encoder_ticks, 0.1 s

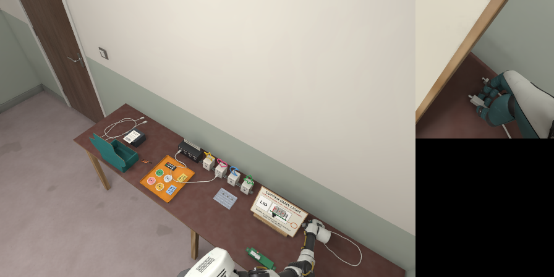R joints 11 52 48 58 -38 -2, 377 -707 14, 4 6 -100, 84 -54 0, 6, tips 16 34 123, 24 57 125, 6 53 124, -10 40 62, -21 39 56. Torso joints 412. Base. Camera -180 78 1617, 65 -10 -76, -10 -99 4
2178,2641,2596,2712,1619,2027,6,16,34,123,24,57,125,6,53,124,-10,40,62,-21,39,56,412,0,0,2048

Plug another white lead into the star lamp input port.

2177,2639,2595,2711,1619,2029,0,18,56,115,22,46,121,5,42,119,-10,40,59,-21,40,54,412,0,0,2048
